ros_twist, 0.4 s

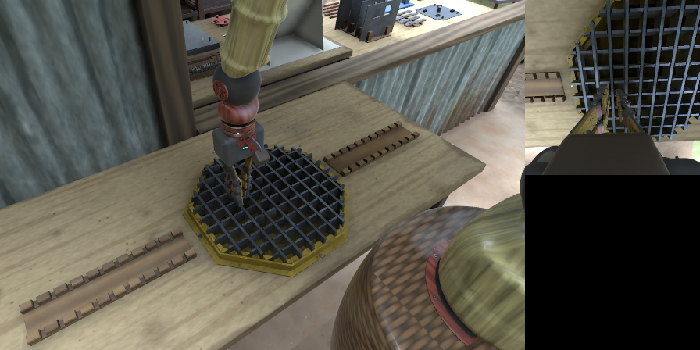R 496 132 87, 0 -1 -100, 9 -100 1, 13. Base. Camera 13 376 662, 61 -38 -69, -50 -86 3

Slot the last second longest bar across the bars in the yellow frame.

twist: {linear: {x: -0.091, y: -0.025, z: 0.202}, angular: {x: 0.00, y: 0.01, z: 0.00}}
gripper: {position: 0.052}
cmd_vel: {linear: {x: 0.000, y: 0.000}, angular: {z: 0.000}}
